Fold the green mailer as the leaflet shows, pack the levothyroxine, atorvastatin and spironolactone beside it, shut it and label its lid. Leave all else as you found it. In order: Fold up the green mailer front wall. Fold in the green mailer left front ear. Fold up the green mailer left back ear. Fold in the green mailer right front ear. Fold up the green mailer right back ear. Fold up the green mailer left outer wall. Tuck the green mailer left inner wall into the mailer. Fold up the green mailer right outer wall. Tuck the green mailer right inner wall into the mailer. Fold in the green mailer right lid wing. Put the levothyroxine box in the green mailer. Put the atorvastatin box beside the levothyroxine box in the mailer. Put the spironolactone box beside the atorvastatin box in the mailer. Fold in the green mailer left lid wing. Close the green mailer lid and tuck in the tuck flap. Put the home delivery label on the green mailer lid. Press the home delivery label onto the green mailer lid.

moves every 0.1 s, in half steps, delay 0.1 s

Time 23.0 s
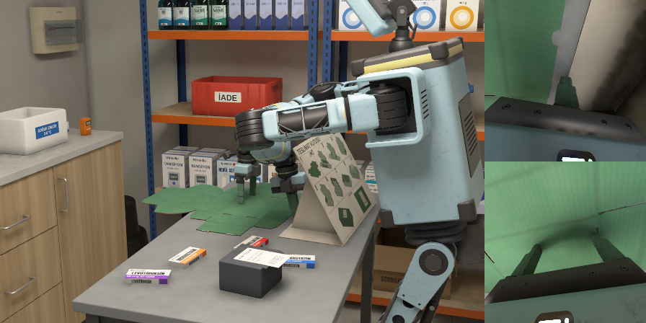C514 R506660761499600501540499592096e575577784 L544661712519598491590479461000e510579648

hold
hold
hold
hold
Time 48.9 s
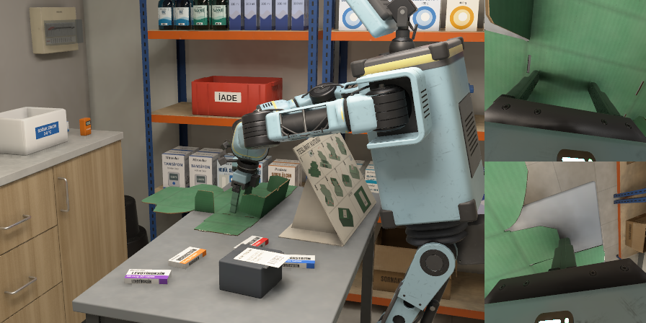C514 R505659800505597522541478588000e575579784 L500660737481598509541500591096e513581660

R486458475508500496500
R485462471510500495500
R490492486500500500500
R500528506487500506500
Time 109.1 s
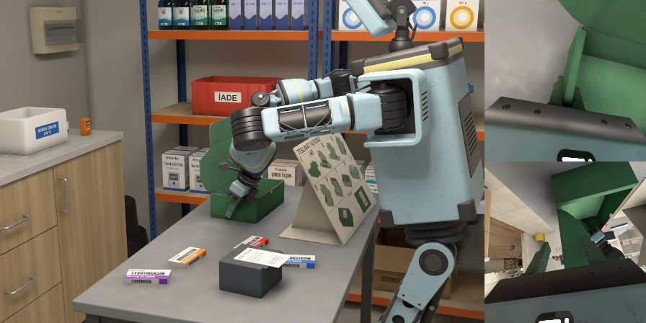C514 R504620771468567433590500457061e597567810 L492659711459589520543500590012e506574632

R556498521525466507500 L510438491489502479500
R548506492534450513500 L511412493483502466500
R546512485538446512500 L510404502484502464500e498436512
R546514485538446512500 L508418484485502471536
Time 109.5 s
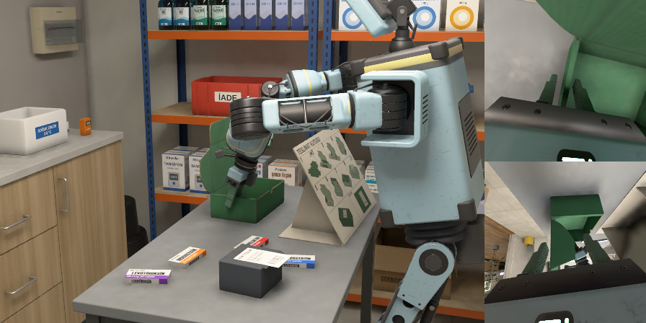C514 R517617779479576438597510479069e604562815 L493646709472595513544501590032e506566630

R548512486537446514500e506468502 L502450443492500482500
R550512487537448514500e507468503 L486480405497498490500
R547510483538448512500e508470501 L464494386500492500500
R547510483536448511500e506472500 L450500383500488504500
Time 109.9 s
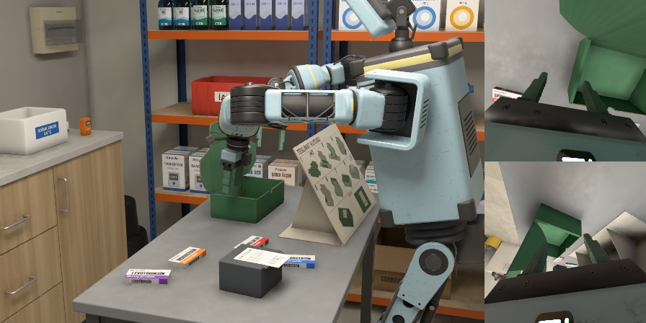C514 R527620776492590457595521524069e606556816 L493634698487599507544500590068e506558620

R548512486536446511500e506472500 L447504384500488504500
R545516493538448512500e506476500 L447502386500490504500
R539520499537448514500e506482500 L447500384500490504500
R531528507536446513500e503486499 L448502382500488504500
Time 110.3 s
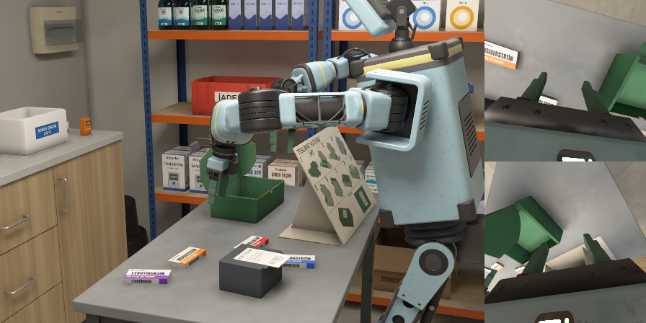C514 R537623773495598482575516565069e607550816 L481634672483598506536500593068e512558598

R524536515536448511500 L447502384500488504500
R516530514529460509500 L448502387500488504500
R508514507513482505500 L447500386500488504500e543504441
L447500384502488507500e540502451
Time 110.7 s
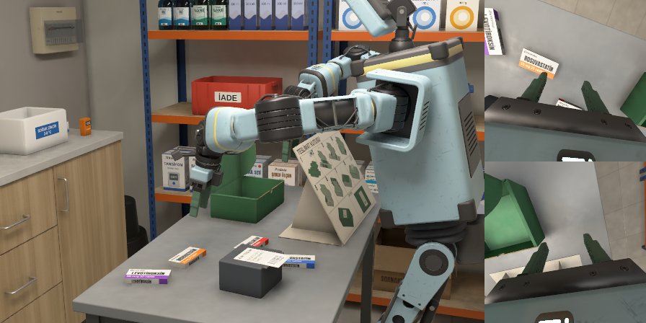C514 R543629776489599505544501590069e608548816 L470634646479598505527501596068e522560580

R500500500500500500500 L447500384502488507500e538504456
L448508387500488504500e529508468
L446508392500488504500e521506478
L445530402502488505500
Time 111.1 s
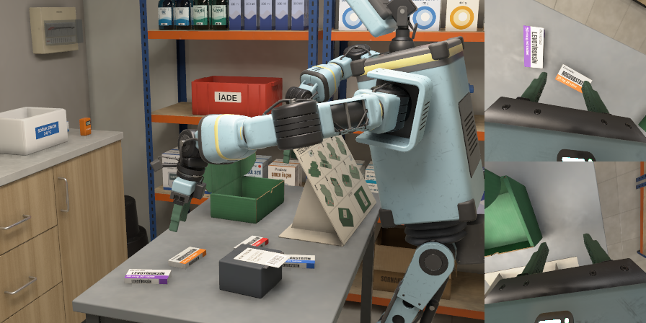C514 R543630776488599506543500590069e608548816 L458635620475597504519501598068e530561571

L443562419502488505500
L454562446500492504500
L478534479499496504500
L494508498
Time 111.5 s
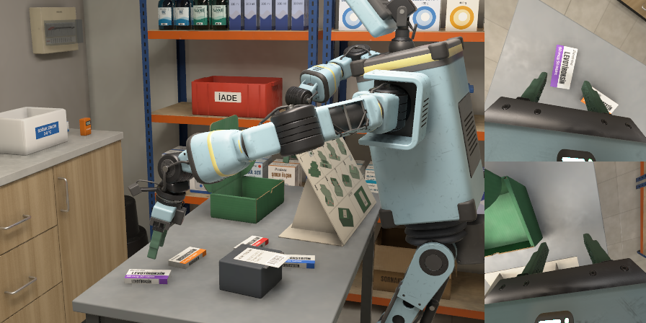C514 R543630776488599506543500590069e608548816 L447645602471596503511500599068e529564572

hold
hold
hold
hold
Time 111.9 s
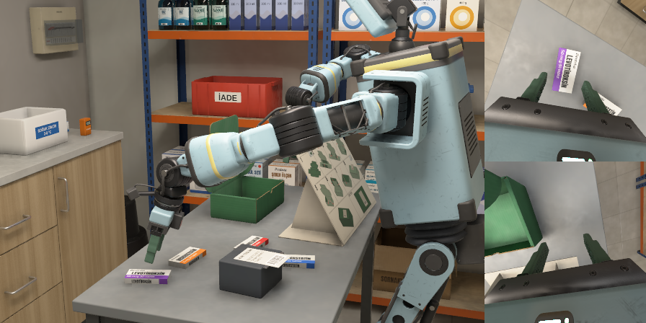C514 R543629776488599506543500590069e608548816 L446646602470595503510500599068e528564572

hold
hold
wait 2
L500498500
hold
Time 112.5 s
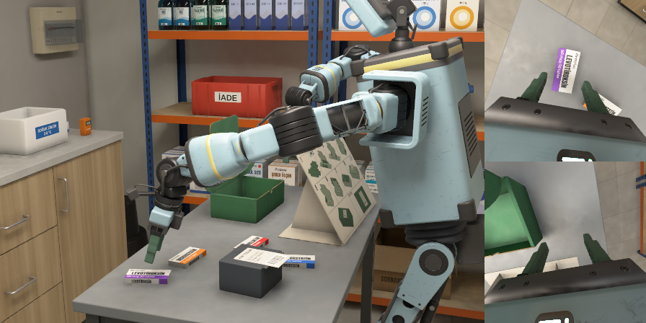C514 R543630776488599506543500590069e608548816 L446646602470595503510500599068e528564572

hold
L500500500
hold
L499506502
L492540504501498498500
L487572506501496498497
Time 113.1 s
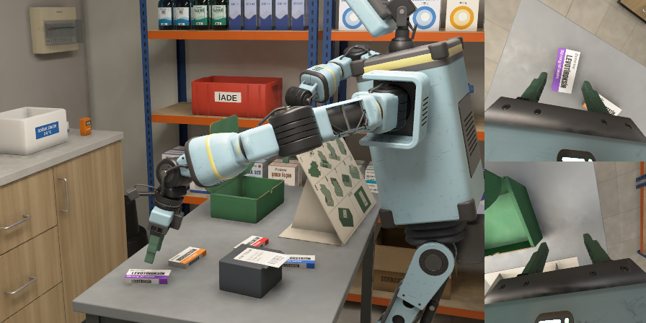C514 R543629776488599506543500590069e608548816 L446647602470595503510500600068e528564572

L485568505
L487544501500498500497
L494522500
L500506500500500500497
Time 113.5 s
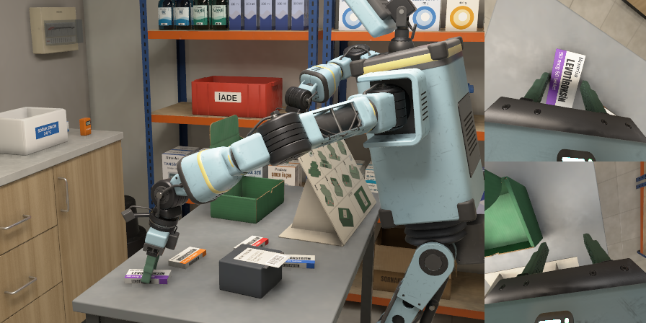C514 R543630776488599506543500590069e608548816 L443660603472596502508500600062e523570579

hold
L500500500500500500497
hold
L500500500500500500497
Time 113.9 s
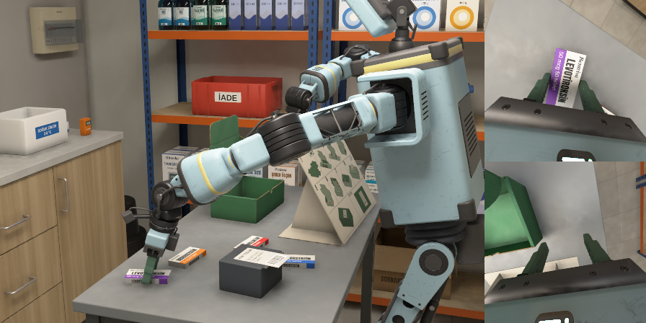C514 R543630776488599506543500590069e608548816 L443660603472596502508500600056e523570579

hold
L500500500500500500497
hold
L500494500
L511460500e514476480
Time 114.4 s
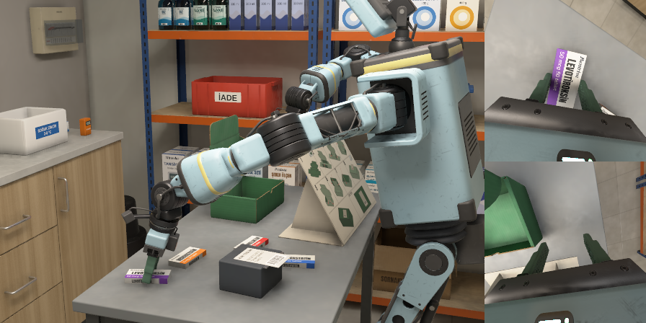C514 R543630776488599506543500590069e608548816 L443660603472596502508500600051e523570579

L525424501500502500500e530462460
L540410519500506500500
L548414543500508500500
L549432563500510500500
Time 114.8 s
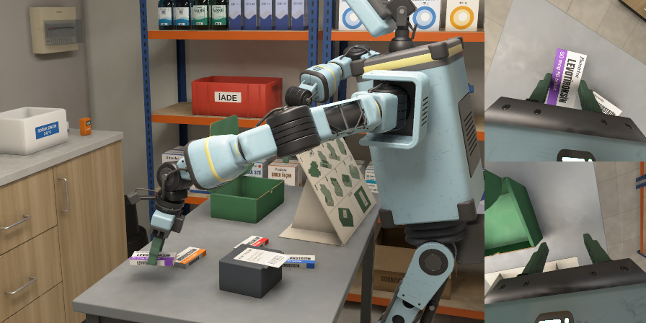C514 R543629776488599506543500590069e608548816 L448646605471596503510500599051e529564572

L549452576500510500500
L547474590500510500500
L546490600500512500500
L546500607501512498500e468490533
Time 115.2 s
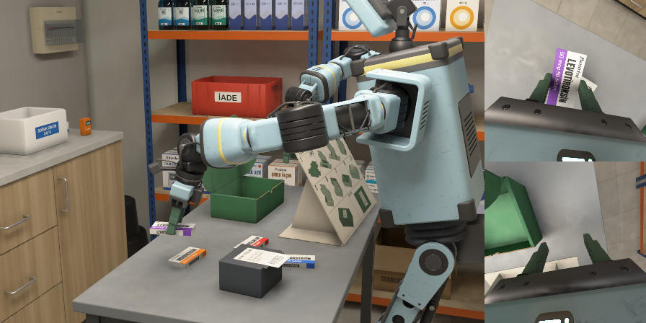C514 R543630776488599506543500590069e608548816 L459635621471596505517500599051e531562569

L547500607499510497500
L546498605500510500500
L547500607500512500500
L546500605500510500500e459492557
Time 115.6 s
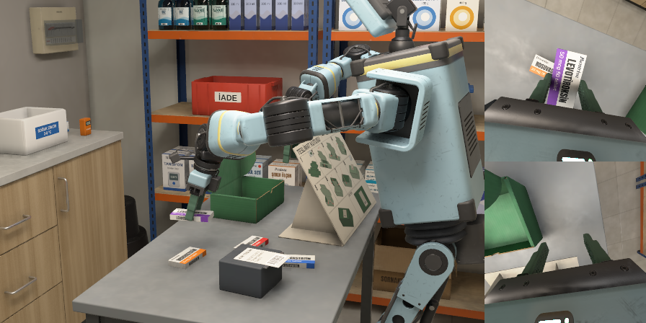C514 R543630776488599506543500590069e608548816 L469634645472596508526500597051e524560578

L546500605500510500500e459490564
L547498607501512498500e461494571
L546500605501512498500e463498576
L546498605502510501500e466496585
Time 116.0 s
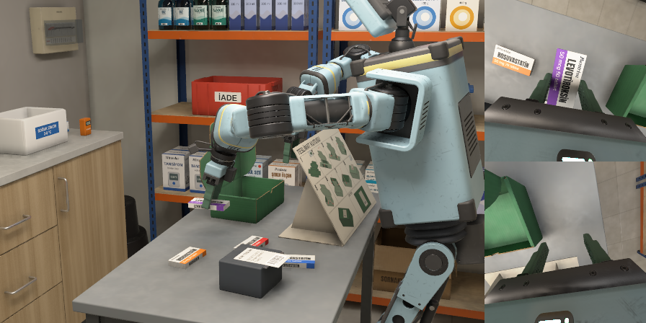C514 R543630776488599506543500590069e608548816 L479634668473596510533500594051e515559592

L547500603500510500500
L546496607500512500500
L547500603500510500500
L547500603e485500597
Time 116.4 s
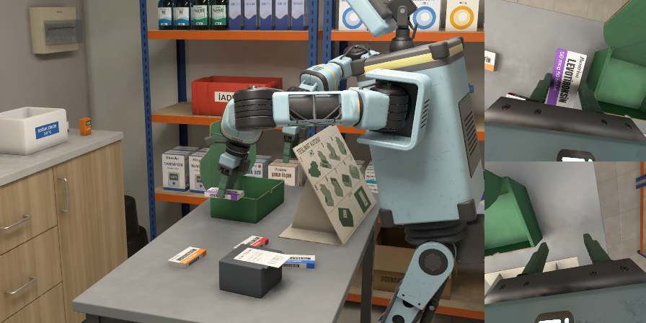C514 R543630776488599506543500590069e608548815 L490634692474596512541500591051e508559611

L544498600e493498600
L544498600e499502600
L544500600e506506598
L538510598e512514599
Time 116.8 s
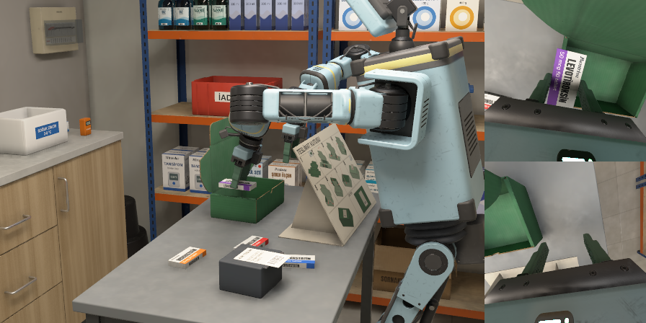C514 R543629776488599506543500590069e608547816 L500634715474596512543500590051e506559634

L530512592e518514590
L518510556
L506502517
hold
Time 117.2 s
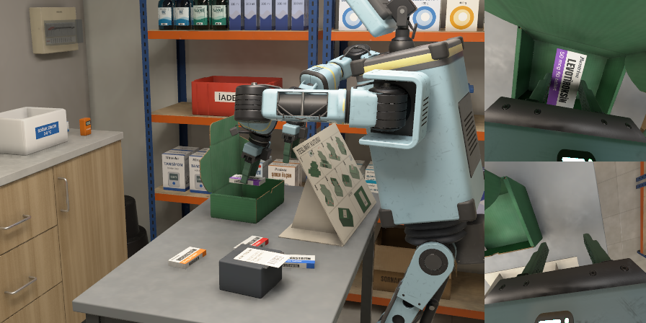C514 R543630776488599506543500590069e608548816 L506636733474596512543500590051e509562652

hold
L498500499
hold
hold
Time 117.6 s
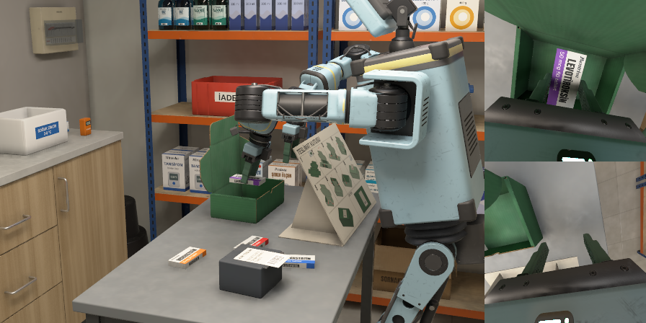C514 R543630776488599506543500590069e608548816 L506636733474596513543500590051e509562652

hold
hold
hold
L501536503
L501572503
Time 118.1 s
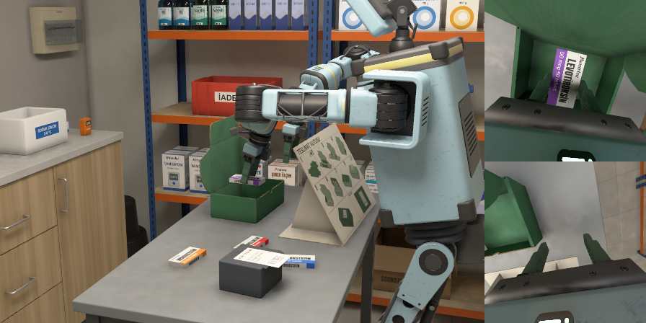C514 R543629776488599506543500590069e608548816 L506639733474596513543500590051e509564653

L501588503
L500578504e508542514
L503562503e508530512
L502542501500502500515e506522507
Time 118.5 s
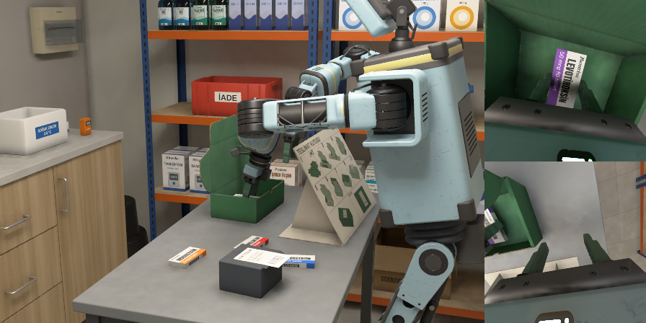C514 R543630776488599506543500590069e608548816 L506655733474596513543500590051e510572655

L500520500
R500502500
L500500500
L500492500
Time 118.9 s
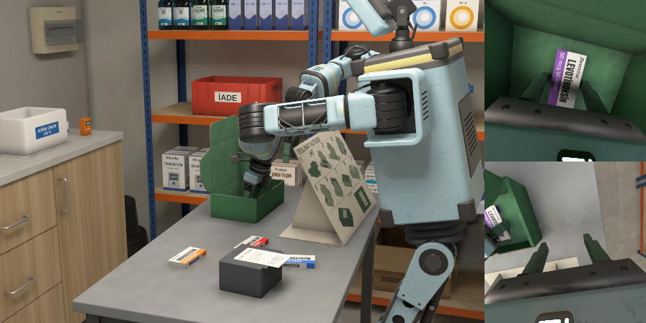C514 R543630776488599506543500590069e608548816 L507659734474596513544500590066e511575656

L503458499
L503422499
L503406499e490442486
L502410490499500497503e492444482
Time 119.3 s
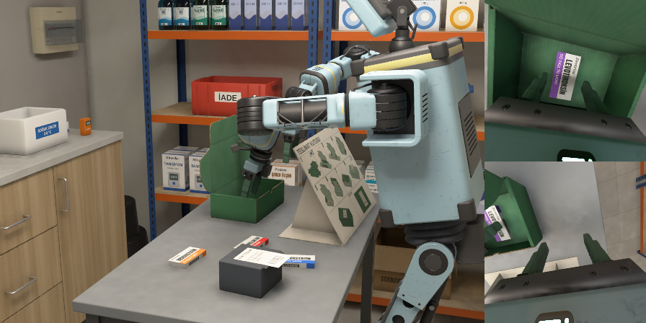C514 R543630776488599506543500590069e608548816 L507647733474596513544500590066e510570654

L491432456496500492500e486458452
L474460420494500487500e483472421
L462484402493500485500e483486408
L455494402493500485500e489494410
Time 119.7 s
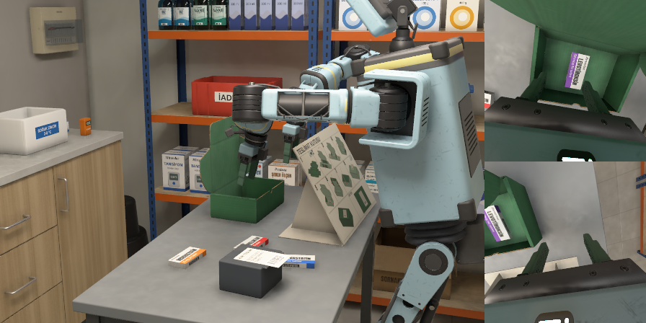C514 R543630776488599506543500590069e608548816 L503634721480598510544499590069e507561644

L454502402492500486500e495500415
L452498401492500486500e502498415
L455502398495496490500e506500415
L459508393496492492500e512502411
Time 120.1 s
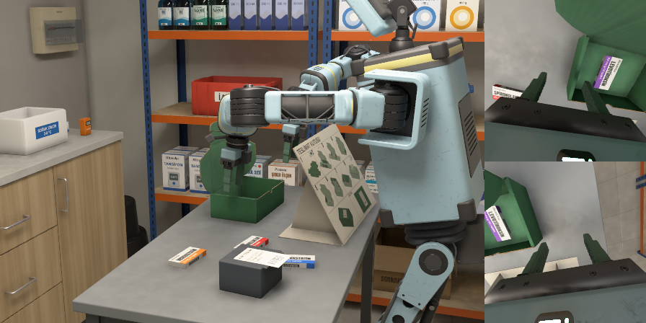C514 R543629776488599506543500590069e608548816 L493634699491599505544499590069e506560624

L461506392498490495500e518502411
L462506390497490497500e522500412
L472512391497490497500e527504416
L490512396498490495500e531506418
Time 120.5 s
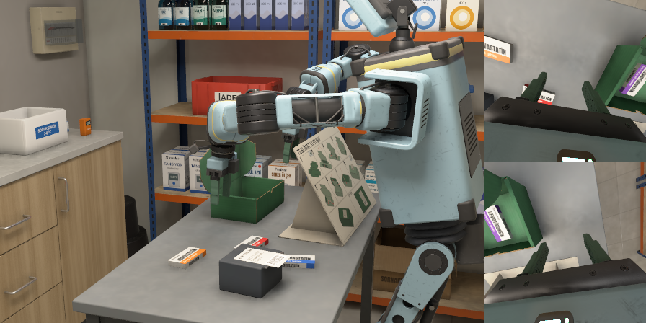C514 R543630776488599506543500590069e608548816 L485636672495600503536499593069e511561600

L520516401500490496500e538504416
L551530404498490495500e544510416
L561526410497490497500e552510419
L567528412497490497500e557510423
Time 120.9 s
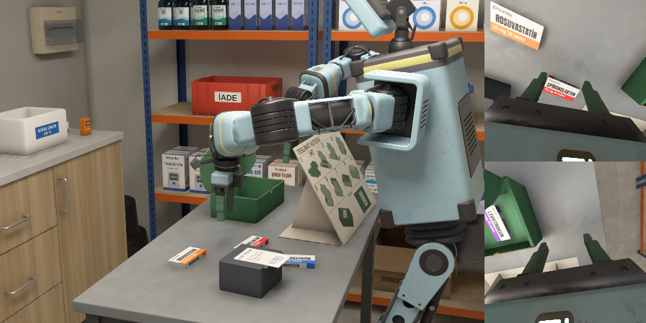C514 R543629776488599506543500590069e608548816 L491640653497600502530499595069e518562585

L580526423498490495500
L591522434498490495500
L595518440500490496500
L597518440498490495500
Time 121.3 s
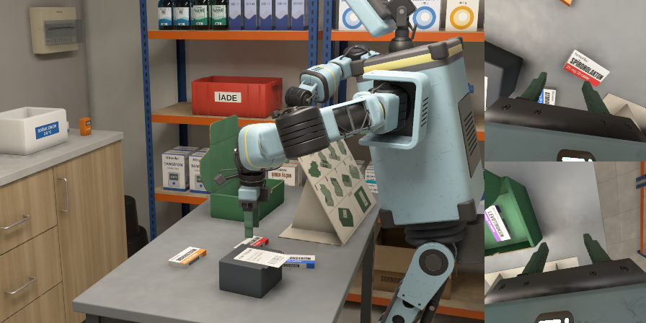C514 R543630776488599506543500590069e608548816 L510645637500600501522499597069e532564569

L598518438498490495500
L589516444498492495500
L555510467499494497500
L519504490
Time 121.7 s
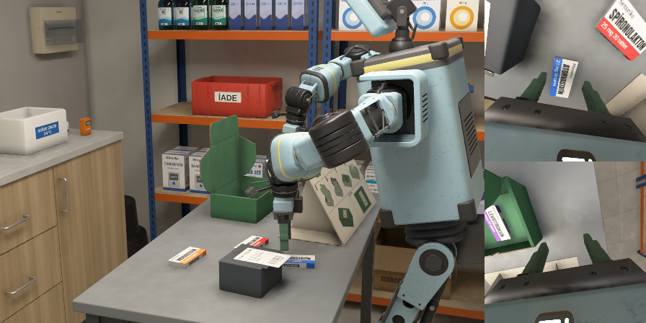C514 R543629776488599506543500590069e608548816 L531649624503600500515499599069e550565556

hold
hold
hold
hold
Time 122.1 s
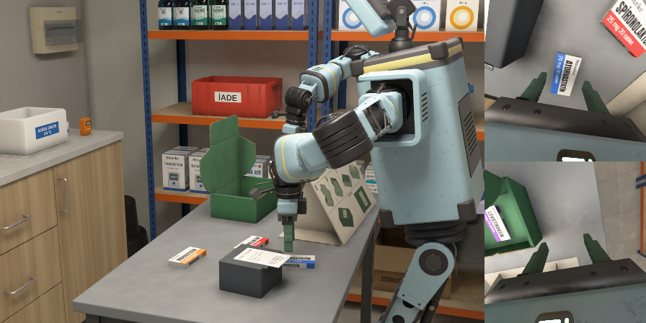C514 R543630776488599506543500590069e608548816 L531649624504600500515500599069e551565556

L499524502
L496546505500498500497
L497550503
L499544502500498500500
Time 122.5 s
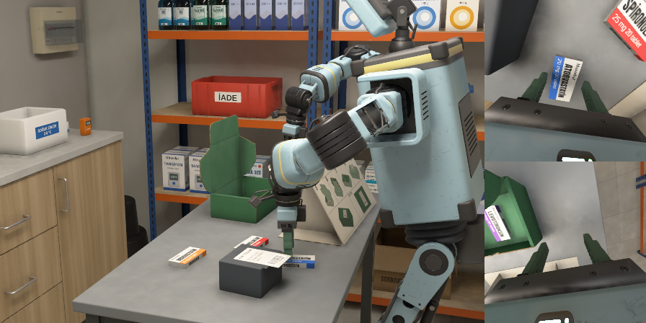C514 R543630776488599506543500590069e608548816 L531657624504600500514500599066e546566558

L502526501500498500497
hold
L502500501500500500497
hold
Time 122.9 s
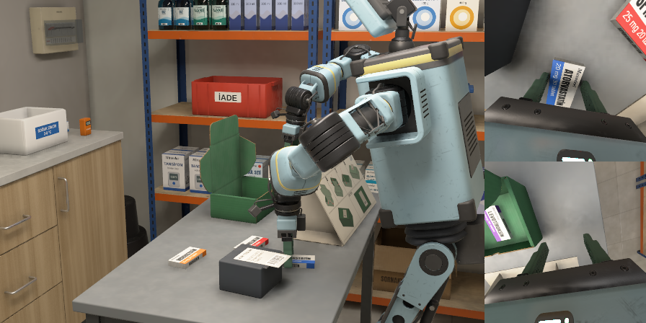C514 R543630776488599506543500590069e608548816 L531660625504600500513500599060e544567559

L500500500500500500497
hold
L500500500500500500497
hold
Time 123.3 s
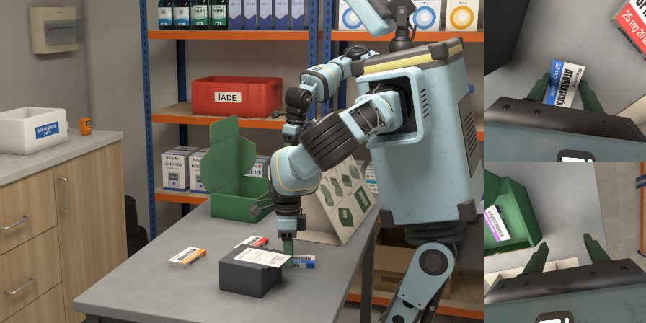C514 R543630776488599506543500590069e608548816 L531660625504600500513500599054e544567559

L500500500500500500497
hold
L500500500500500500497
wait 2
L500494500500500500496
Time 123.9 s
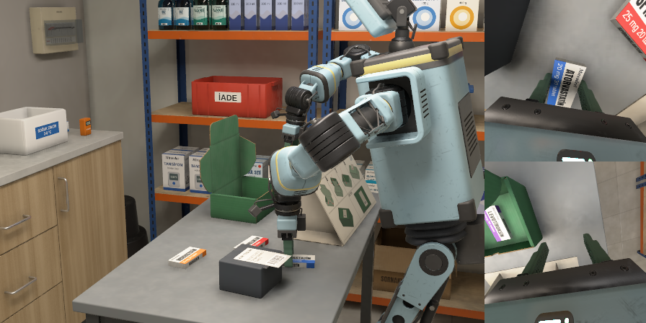C514 R543630776488599506543500590069e608548816 L531660625504600500513500599051e544567559

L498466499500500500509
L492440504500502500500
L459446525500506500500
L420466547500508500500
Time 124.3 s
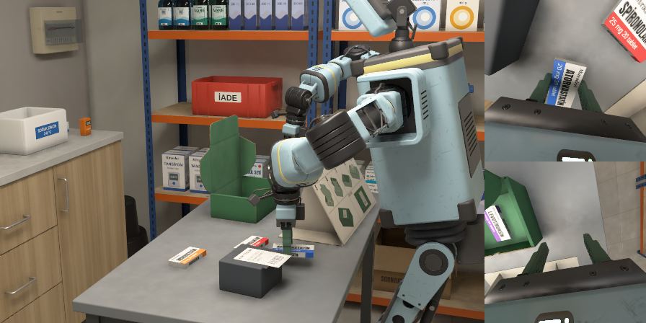C514 R543629776488599506543500590069e608548816 L529652625504600500514500599051e547566557

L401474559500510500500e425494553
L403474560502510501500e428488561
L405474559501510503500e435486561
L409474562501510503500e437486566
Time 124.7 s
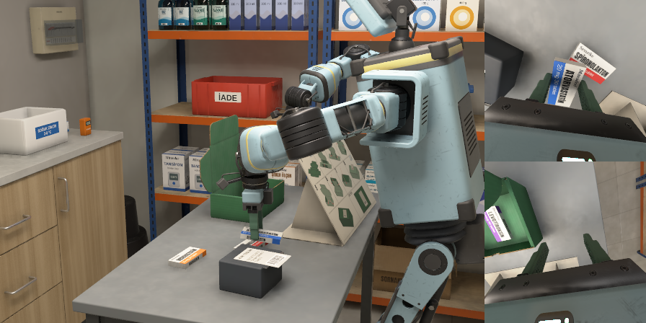C514 R543630776488599506543500590069e608547815 L505645640503600500523500597051e529564572

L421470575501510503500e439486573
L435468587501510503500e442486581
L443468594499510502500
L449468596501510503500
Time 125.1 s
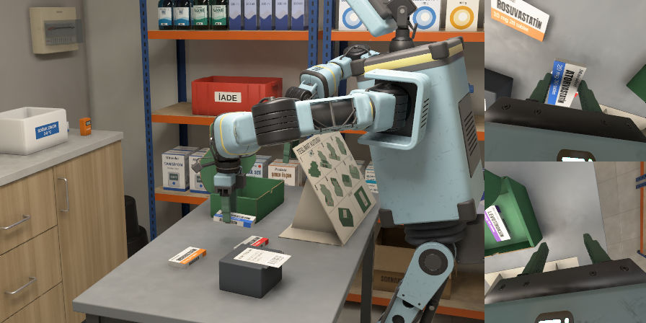C514 R543629776488599506543500590069e608548815 L491639655502600500529500596051e519561584

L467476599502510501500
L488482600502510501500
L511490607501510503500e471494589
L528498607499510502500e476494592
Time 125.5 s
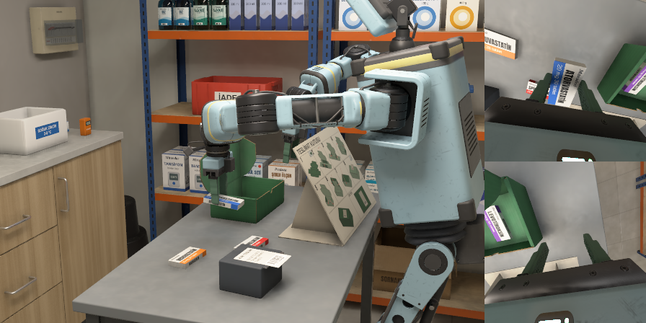C514 R543630776488599506543500590069e608547815 L485634678501600500537499593051e510560604

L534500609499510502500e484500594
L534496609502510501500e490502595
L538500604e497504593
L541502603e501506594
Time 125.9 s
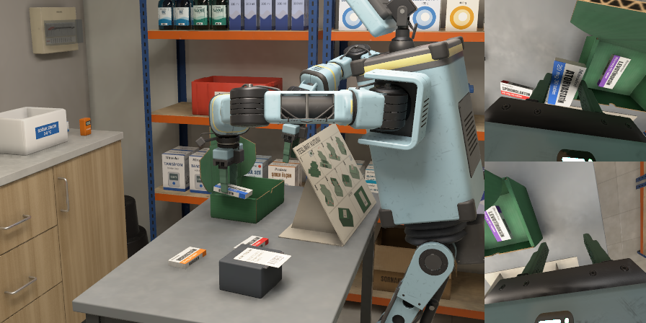C514 R543630776488599506543500590069e608548816 L494634705501600500543500590051e506560631

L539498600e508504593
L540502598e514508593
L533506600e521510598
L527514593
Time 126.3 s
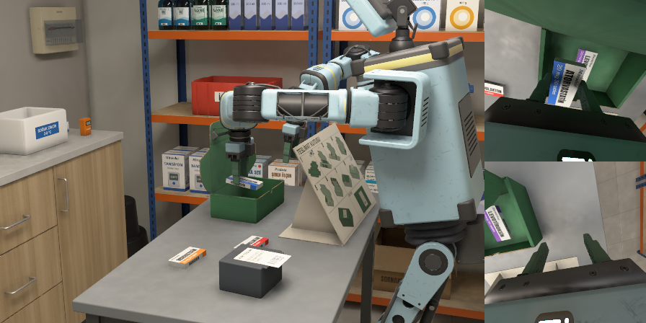C514 R543629776488599506543500590069e608548816 L501634724501600500543500590051e507561647

L514510559
hold
L499500497
hold
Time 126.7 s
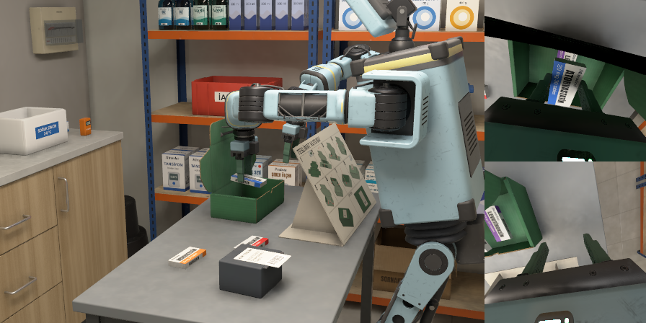C514 R543630776488599506543500590069e608548816 L504636735500600500543499590051e511563659

hold
hold
hold
L500500500
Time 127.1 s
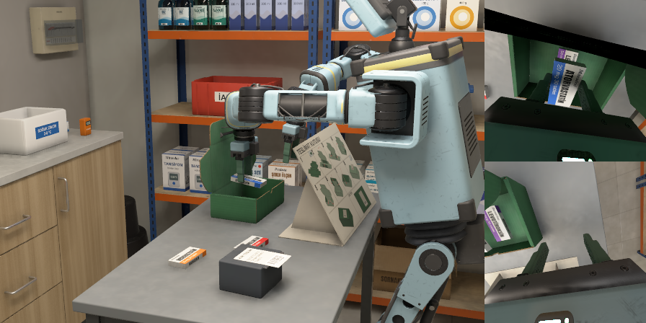C514 R543630776488599506543500590069e608548816 L504636735500600500543499590051e511563659

L500504500
L500530500499500497500
L500558500
L500570500497500497500
L500566500
